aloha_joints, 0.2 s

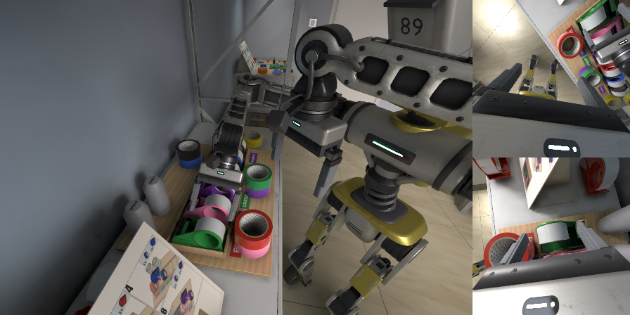R joints 102 54 -104 108 83 -47 4, 530 -160 155, 49 37 -79, 76 -63 17, 95. L joints 130 6 -99 74 129 -97 68, 402 -22 343, 0 0 -100, 0 -100 0, 110. Torso joints 449. Base. Camera 662 192 605, -41 -70 -59, -87 50 1
[2.270, 0.107, -1.721, 1.295, 2.257, -1.702, 1.180, 1.00, 1.788, 0.943, -1.823, 1.876, 1.453, -0.825, 0.070, 0.86, 0.449, 0.000, 0.000, 0.000]

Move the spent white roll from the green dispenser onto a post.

[2.270, 0.107, -1.720, 1.295, 2.257, -1.702, 1.180, 1.00, 1.704, 0.930, -1.843, 1.846, 1.378, -0.754, 0.079, 0.86, 0.449, 0.000, 0.000, 0.000]
